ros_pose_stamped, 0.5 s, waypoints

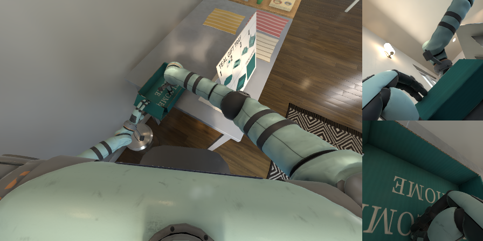R 505 116 811, -21 -12 -97, 83 50 -24, 0, tips 10 29 103, 17 35 103, 4 38 103. L 387 218 840, 84 -41 -34, -31 15 -94, 47, tips 13 -8 105, 18 -67 105, 4 -68 105. Base. Head 6 63. Camera 90 8 1400, 39 4 -92, 10 -100 -1
right_pose: {position: {x: 0.5047, y: 0.1162, z: 0.8114}, orientation: {x: -0.487, y: -0.865, z: 0.104, w: 0.061}}
right_gripper: {position: 0.0000}
right_thumb: {thumb_x: 0.0101, thumb_y: 0.0288, thumb_z: 0.1032}
right_index: {index_x: 0.0175, index_y: 0.0349, index_z: 0.1028}
right_middle: {middle_x: 0.0036, middle_y: 0.0380, middle_z: 0.1030}
left_pose: {position: {x: 0.3867, y: 0.2183, z: 0.8404}, orientation: {x: -0.432, y: 0.695, z: -0.487, w: 0.304}}
left_gripper: {position: 0.0473}
left_thumb: {thumb_x: 0.0127, thumb_y: -0.0076, thumb_z: 0.1046}
left_index: {index_x: 0.0182, index_y: -0.0670, index_z: 0.1049}
left_middle: {middle_x: 0.0036, middle_y: -0.0679, middle_z: 0.1051}
base: {forward: 0.0000, left: 0.0000, turn_left: 0.000}
head: {pan: 0.099, tilt: 1.100}

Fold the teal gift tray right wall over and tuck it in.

right_pose: {position: {x: 0.5035, y: 0.1149, z: 0.8055}, orientation: {x: -0.487, y: -0.865, z: 0.105, w: 0.061}}
right_thumb: {thumb_x: 0.0113, thumb_y: 0.0313, thumb_z: 0.1023}
right_index: {index_x: 0.0188, index_y: 0.0402, index_z: 0.1047}
right_middle: {middle_x: 0.0030, middle_y: 0.0406, middle_z: 0.1041}
left_pose: {position: {x: 0.3866, y: 0.2183, z: 0.8438}, orientation: {x: -0.430, y: 0.692, z: -0.492, w: 0.307}}
left_gripper: {position: 0.0117}
left_thumb: {thumb_x: 0.0144, thumb_y: -0.0320, thumb_z: 0.1009}
left_index: {index_x: 0.0170, index_y: -0.0520, index_z: 0.1030}
left_middle: {middle_x: 0.0036, middle_y: -0.0602, middle_z: 0.1041}
